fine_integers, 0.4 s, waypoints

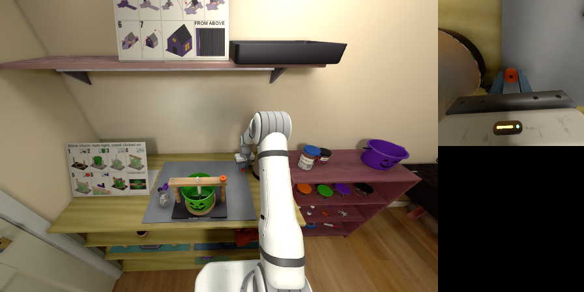R 651 -35 40, 0 0 -100, -14 99 0, 29. Base. Camera 11 146 728, 79 -3 -61, -4 -100 0
65105,-3509,4021,2160,-31330,-1,2888,0,0,0

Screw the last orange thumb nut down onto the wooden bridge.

64194,-1467,11021,5680,-30815,-17,2570,34,0,0
